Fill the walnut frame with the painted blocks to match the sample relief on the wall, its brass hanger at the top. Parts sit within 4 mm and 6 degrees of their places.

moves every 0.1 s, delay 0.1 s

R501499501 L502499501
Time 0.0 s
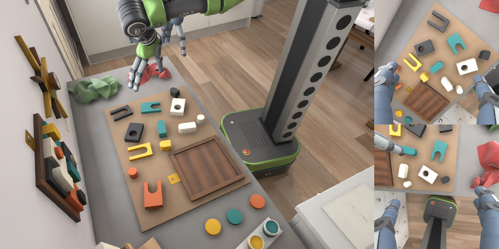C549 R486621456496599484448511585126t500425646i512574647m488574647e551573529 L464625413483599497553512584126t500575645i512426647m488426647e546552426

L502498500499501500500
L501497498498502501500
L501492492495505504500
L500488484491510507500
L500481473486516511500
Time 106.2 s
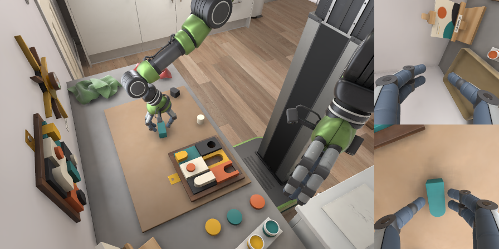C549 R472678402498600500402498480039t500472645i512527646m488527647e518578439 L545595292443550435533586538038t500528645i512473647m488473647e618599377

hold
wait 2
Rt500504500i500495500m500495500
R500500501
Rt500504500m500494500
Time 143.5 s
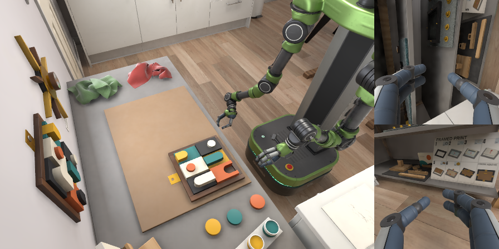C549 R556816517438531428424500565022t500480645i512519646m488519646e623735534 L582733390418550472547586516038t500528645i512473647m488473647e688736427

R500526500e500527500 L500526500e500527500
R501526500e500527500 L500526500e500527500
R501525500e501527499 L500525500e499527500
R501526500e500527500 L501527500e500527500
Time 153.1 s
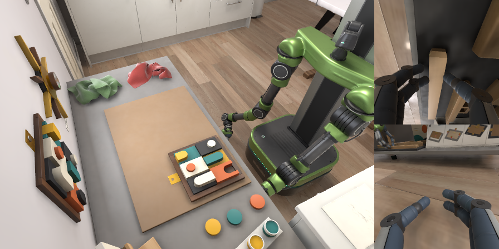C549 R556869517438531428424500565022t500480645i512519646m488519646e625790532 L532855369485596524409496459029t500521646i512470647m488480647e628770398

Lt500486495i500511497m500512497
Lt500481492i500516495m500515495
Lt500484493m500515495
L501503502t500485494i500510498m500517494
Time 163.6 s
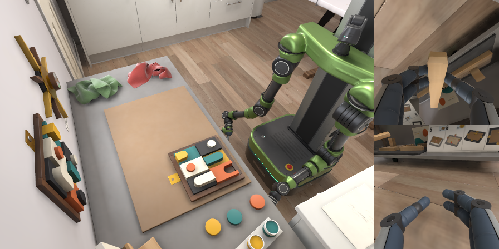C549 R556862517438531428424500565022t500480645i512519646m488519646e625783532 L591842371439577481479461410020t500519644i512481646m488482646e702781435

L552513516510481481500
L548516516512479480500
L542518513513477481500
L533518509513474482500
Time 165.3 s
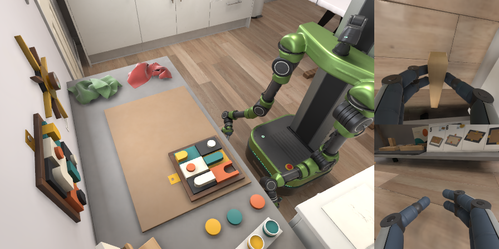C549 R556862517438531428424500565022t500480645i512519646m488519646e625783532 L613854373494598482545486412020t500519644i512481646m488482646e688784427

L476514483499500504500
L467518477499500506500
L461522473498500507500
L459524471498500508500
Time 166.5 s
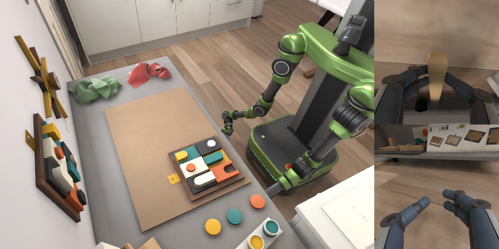C549 R556862517438531428424500565022t500480645i512519646m488519646e625783532 L578874350471593478546493411020t500519644i512481646m488482646e651778410

L484504490500500503500
L489503493
Lt500483494i500519493m500517493
L497500498t500487496i500515494m500513495
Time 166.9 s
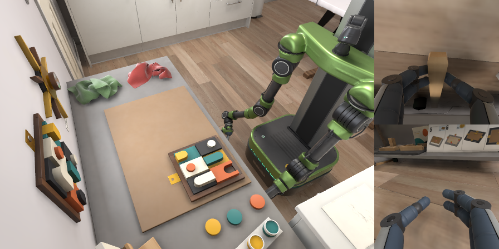C549 R556862517438531428424500565022t500480645i512519646m488519646e625783532 L573876347469592478546494411020t500519644i512481646m488482646e645775406

Lt500486496i500516494m500514495
Lt500483494i500517494m500515494
Lt500479492i500518493m500516493
Lt500478491i500519493m500517493
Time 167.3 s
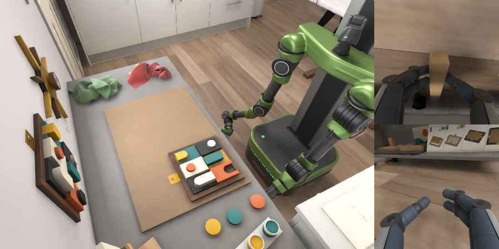C549 R556862517438531428424500565022t500480645i512519646m488519646e625783532 L573876346469592478546494411020t500520645i512482646m488483646e645775406

L500499500500502501500
L500499500500504501500
L500499500500506501500
L498499500500509501500
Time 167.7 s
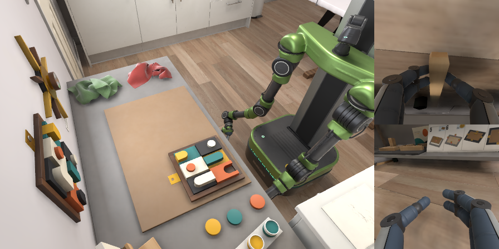C549 R556862517438531428424500565022t500480645i512519646m488519646e625783532 L573876346468592479544495410020t500520645i512482646m488483645e645775406

L498499500500511501500
L498500501500513500500
L499500501499513500500
L499499502499514501500
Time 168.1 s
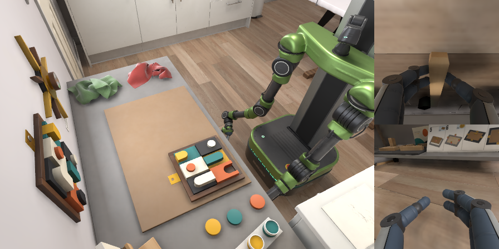C549 R556862517438531428424500565022t500480645i512519646m488519646e625783532 L572876347465592484530495405020t500520645i512482646m488483645e648777407

L499499502500515501500
L499499502500516501500
L500499502500516500500
L499499502499516500500
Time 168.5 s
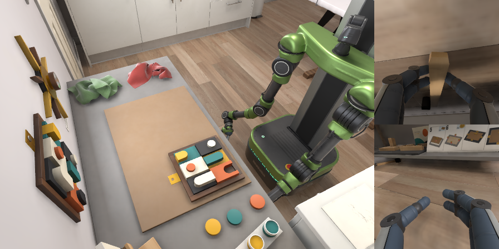C549 R556862517438531428424500565022t500480645i512519646m488519646e625783532 L571876347462592490513495401020t500520645i512482646m488483645e652778407

L500499502499516501500
L501500502498516501500
L503499502498516501500
L503499503497515501500
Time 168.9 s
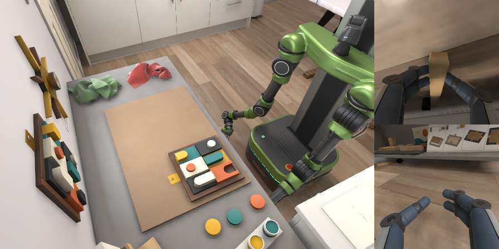C549 R556862517438531428424500565022t500480645i512519646m488519646e625783532 L571876348461592496495493400020t500520645i512482646m488483645e655779407

L505499505496515501500
L505499507496514501500
L506499509496514501500
L508499510496513501500
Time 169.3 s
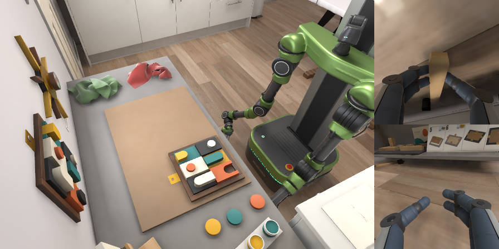C549 R556862517438531428424500565022t500480645i512519646m488519646e625783532 L573876350460592499479489403020t500520645i512482646m488483645e659781409

L510499512496513501500
L511499514496512501500
L512499515496511501500
L512499517497509502500
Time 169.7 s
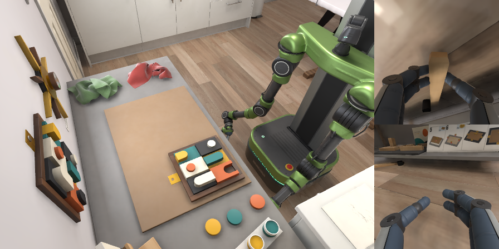C549 R556862517438531428424500565022t500480645i512519646m488519646e625783532 L577876355459591500465485408020t500520645i512482646m488483645e665782413

L512499518497508502500
L513499519497507501500
L514498519498506500500
L514497519498505500500
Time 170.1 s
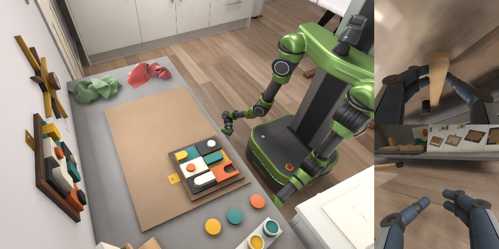C549 R556862517438531428424500565022t500480645i512519646m488519646e625783532 L581876361459591500458481411020t500520645i512482646m488483645e672784418

L514497518498505500500
L514497518498505500500
L514496518498504500500
L515494518498504499500
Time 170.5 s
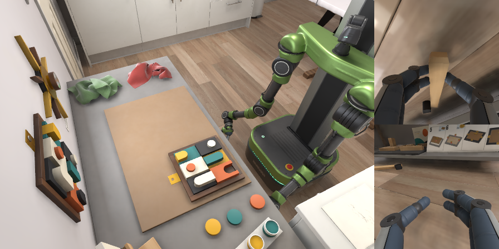C549 R556862517438531428424500565022t500480645i512519646m488519646e625783532 L585875367459591500453479414020t500520645i512482646m488483645e679784423

L514494517498503498500
L512494514498502498500
L508496509
L504497505499501500500
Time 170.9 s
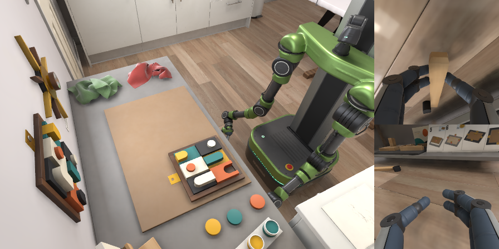C549 R556862517438531428424500565022t500480645i512519646m488519646e625783532 L590873371461592499451478416020t500520645i512482646m488483645e684784426

hold
L500499501
hold
hold
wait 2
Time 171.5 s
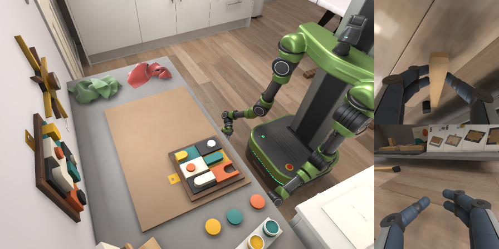C549 R556862517438531428424500565022t500480645i512519646m488519646e625783532 L590873372461592499450478416020t500520645i512482646m488483645e685784427

L501497500500500501500
L502493499500500502500
L503485500499500505500
L503478501498500507500
L504473504497499509500
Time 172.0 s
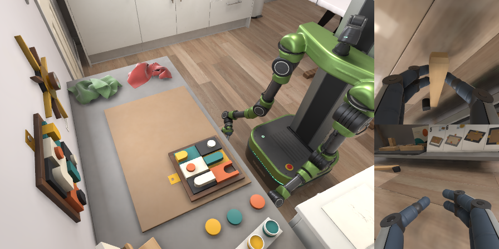C549 R556862517438531428424500565022t500480645i512519646m488519646e625783532 L591869372457590498451475417020t500520645i512482646m488483645e688784429

L505471506496499511500
L504472506496499513500
L501475505496501514500
L495481502498505515500
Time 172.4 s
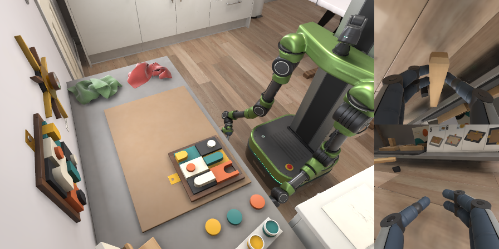C549 R556862517438531428424500565022t500480645i512519646m488519646e625783532 L591860373446584493456465418020t500520645i512482646m488483645e695783433

L488486499500509515500
L482490497502512512500
L478493496503514509500
L475495497503515505500
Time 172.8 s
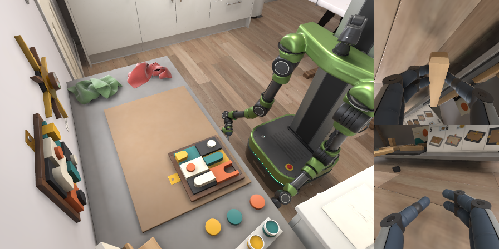C549 R556862517438531428424500565022t500480645i512519646m488519646e625783532 L586856373434575501452458423020t500520645i512482646m488483645e692783433

L468494496504518501500
L460493495504521497500
L453492495505523492500
L448492496504523488500
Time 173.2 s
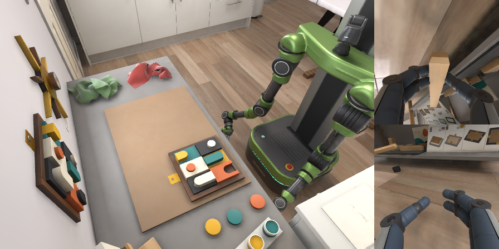C549 R556862517438531428424500565022t500480645i512519646m488519646e625783532 L573854372437575519435462434020t500520645i512482646m488483645e680784424

L444492498503522486500
L442492499502519486500
L443492499502516488500
L445494499501513490500
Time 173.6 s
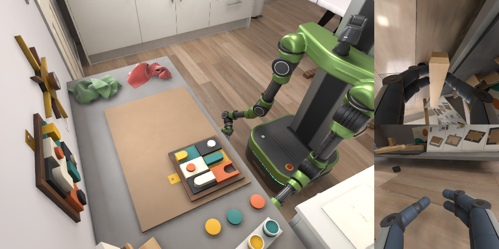C549 R556862517438531428424500565022t500480645i512519646m488519646e625783532 L555852372456583534417476450020t500520645i512482646m488483645e660781409

L450498498503509490500
L456502497504505490500
L468503499504502491500
L480502501502499493500
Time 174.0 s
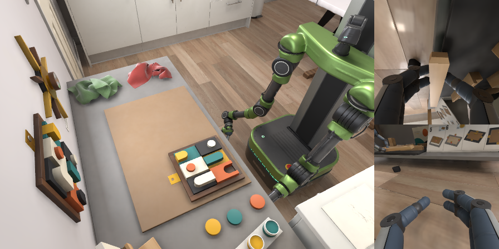C549 R556862517438531428424500565022t500480645i512519646m488519646e625783532 L540853371468586540411487457020t500520645i512482646m488483645e640771398

L491501502500498496500
L496500501t500479491i500517493m500515494
Lt500485494i500513495m500511496
hold
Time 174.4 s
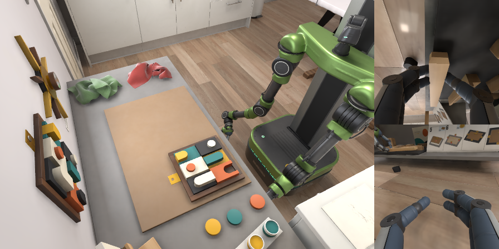C549 R556862517438531428424500565022t500480645i512519646m488519646e625783532 L538854372471587539411491455020t500520645i512482646m488483646e636769398

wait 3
L501499500
hold
L502499500
L501499500
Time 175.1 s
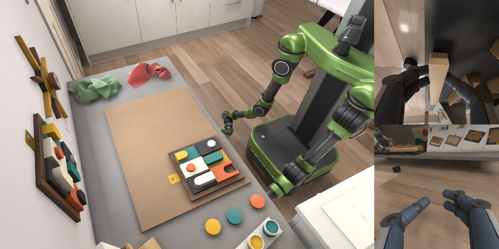C549 R556862517438531428424500565022t500480645i512519646m488519646e625783532 L538854372471587539411490455020t500520645i512482646m488483646e637769398

hold
hold
L500500500
L500502501500500499500
L500503501
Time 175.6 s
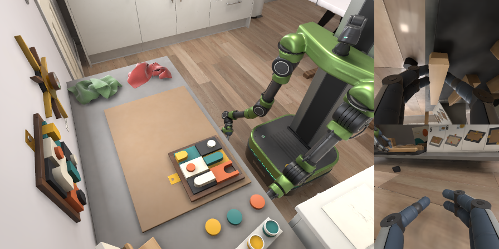C549 R556862517438531428424500565022t500480645i512519646m488519646e625783532 L538854372471587539411491455020t500520645i512482646m488483646e636769398

L500504501499500498500
L500504501
L499503500499500499500
Lt500482493i500515495m500513495
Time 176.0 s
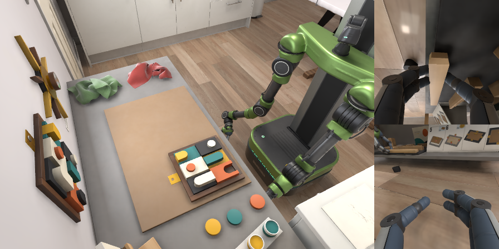C549 R556862517438531428424500565022t500480645i512519646m488519646e625783532 L538856372473588538411492455020t500520645i512482646m488483646e635768397

L500500500t500480492i500517494m500515494
Lt500478490i500519493m500517493
hold
hold
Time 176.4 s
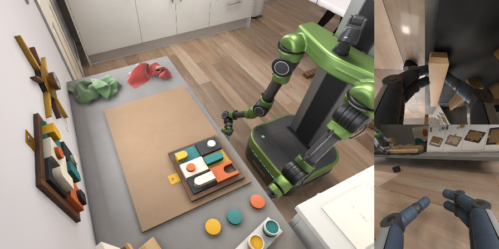C549 R556862517438531428424500565022t500480645i512519646m488519646e625783532 L538856372473588538411492455020t500519644i512482646m488483646e635768397

Lt500489496i500510497m500509497
Lt500501500i500501500m500501500
Lt500502500i500499500m500499500
Lt500502500i500497500m500497500
Lt500503500i500496500m500496500
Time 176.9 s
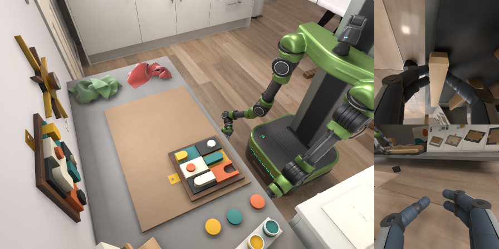C549 R556862517438531428424500565022t500480645i512519646m488519646e625783532 L538856372473588538411492455024t500522645i512480646m488481646e635768397

Lt500507500i500492500m500492500
Lt500507500i500493500m500492500
hold
hold
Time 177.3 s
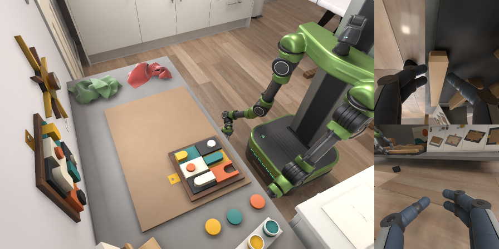C549 R556862517438531428424500565022t500480645i512519646m488519646e625783532 L538856372473588538411492455038t500528645i512473646m488474646e635768397

hold
L500497500i500499500
L500494500t500500501
L500491500
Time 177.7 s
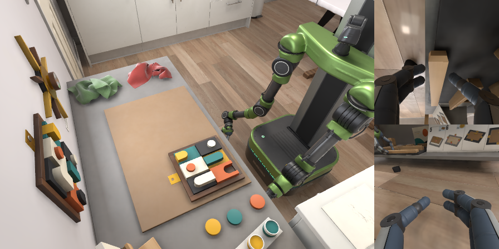C549 R556862517438531428424500565022t500480645i512519646m488519646e625783532 L538855372473588538411492455041t500530645i512472646m488472646e635768397

L501489500
L501487501
L503486501
L509487504
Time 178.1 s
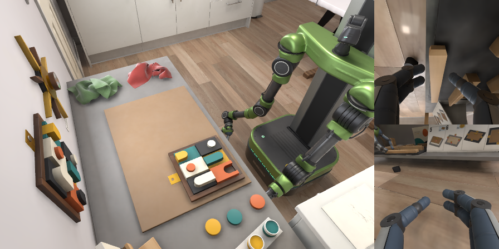C549 R556862517438531428424500565022t500480645i512519646m488519646e625783532 L538852372473588538411492455041t500530646i512471646m488472646e637769398

L518489508499499500500
L529493514500502500500
L535496520502507499500
L539497524503515499500
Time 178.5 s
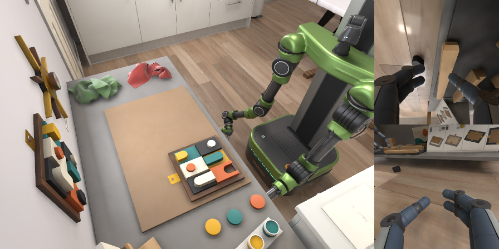C549 R556862517438531428424500565022t500480645i512519646m488519646e625783532 L546849376474588539410492457041t500530646i512471646m488472646e647776404

L541498527502524500500
L542500526500530501500
L540506523496533501500
L536512520493534500500
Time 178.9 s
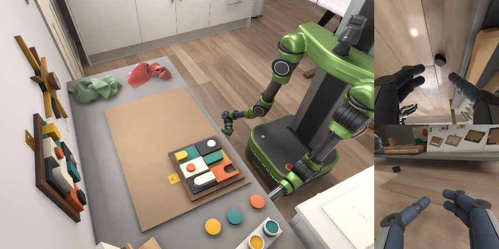C549 R556862517438531428424500565022t500480645i512519646m488519646e625783532 L560849385487589544401492486041t500530646i512471646m488472646e655779408

L532516518490535500500
L529518519488536501500
L526518520487538502500
L522517522486541503500
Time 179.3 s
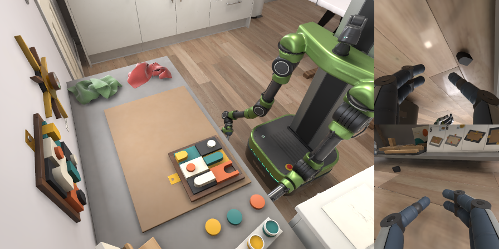C549 R556862517438531428424500565022t500480645i512519646m488519646e625783532 L569855390501593536403492522041t500530646i512471646m488472646e656780409

L518516523486543504500
L515516525487544505500
L512514526488544506500
L509513527489544507500
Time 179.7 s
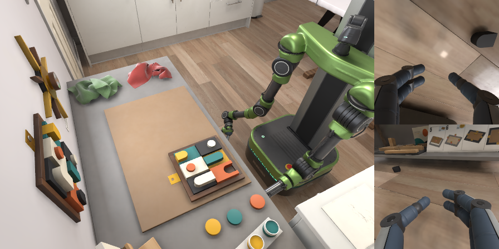C549 R556862517438531428424500565022t500480645i512519646m488519646e625783532 L576861398510598516429496571041t500530646i512471646m488472646e657781413

L507511528491543507500
L505509528492542507500
L504508528494540507500
L503507528495537507500
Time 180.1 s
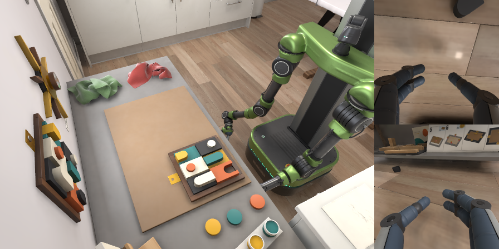C549 R556862517438531428424500565022t500480645i512519646m488519646e625783532 L578864407506600501471501596041t500530646i512471646m488472646e657781416

L503506527497534506500
L503504524497530505500
L502503521498525504500
L502502517499519504500
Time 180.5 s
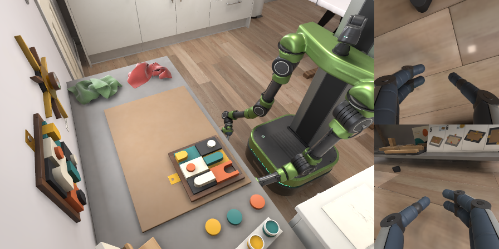C549 R556862517438531428424500565022t500480645i512519646m488519646e625783532 L579866414499600496503504600041t500530646i512471646m488472646e657781418

L501502513500514503500
L501501508500509502500
hold
hold
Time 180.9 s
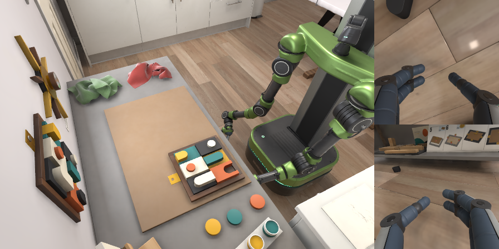C549 R556862517438531428424500565022t500480645i512519646m488519646e625783532 L579867419496600496519505598041t500530646i512471646m488472646e657781419

hold
hold
B504500500
B516500500
B532500500
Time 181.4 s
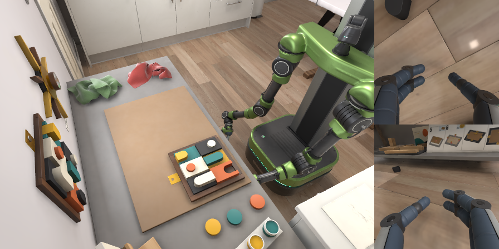C549 R555862517438531428424500565022t500480645i512519646m488519646e623783531 L578867418495600496520505598041t500530646i512471646m488472646e655781418

B545500500
B551500501
B548500501
B539500500
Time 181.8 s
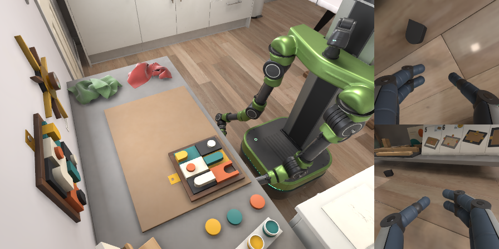C549 R537863508438531428424500565022t500480645i512519646m488519646e604783522 L560867410496600496519505598041t500530646i512471646m488472646e636781410

B524500500
B509500500
hold
hold
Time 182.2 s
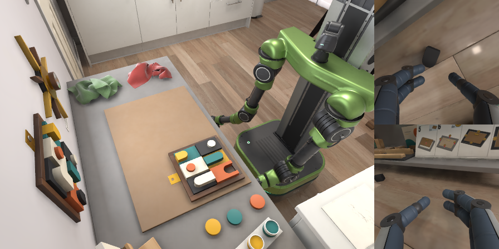C549 R529862505438531428424500565022t500480645i512519646m488519646e598783520 L552867406496600496520505598041t500530646i512471646m488472646e631781407

hold
hold
hold
L499499499
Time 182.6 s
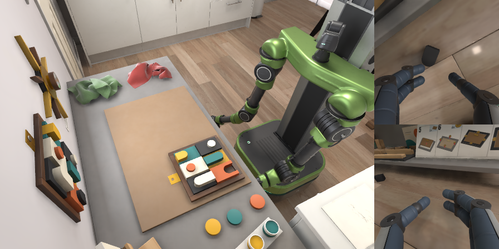C549 R530862505438531428424500565022t500480645i512519646m488519646e598783520 L552867406496600496520505598041t500530646i512471646m488472646e631781407

L497500499500501500500
L492500497500502500500
L488501495500503500500
L485504493500503500500
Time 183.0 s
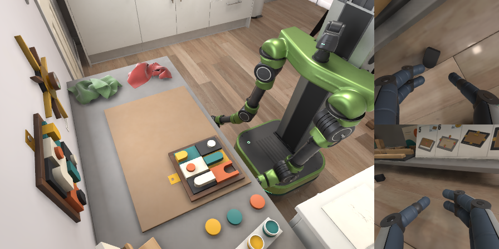C549 R529862505438531428424500565022t500480645i512519646m488519646e598783520 L550867405496600496521505598041t500530646i512471646m488472646e628780407

L484507493500503500500
L488511495500503500500
L492512497
L496514498
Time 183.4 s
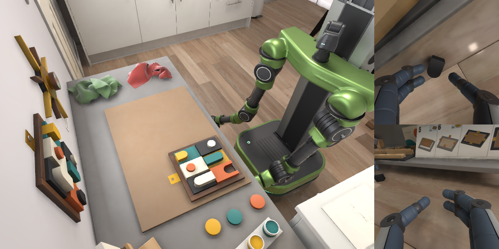C549 R529862505438531428424500565022t500480645i512519646m488519646e598783520 L546870404496600496524504597041t500530646i512471646m488472646e620778405

L498514499
L499513500
L500511500
L500508500
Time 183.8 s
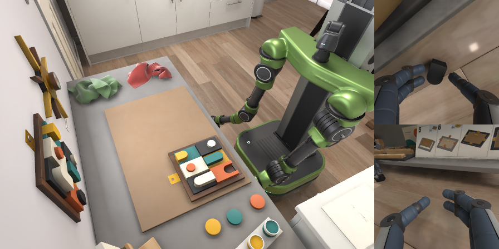C549 R529862505438531428424500565022t500480645i512519646m488519646e598783520 L545875403496600496525505597041t500530646i512471646m488472646e617776404

L500505500
hold
hold
hold
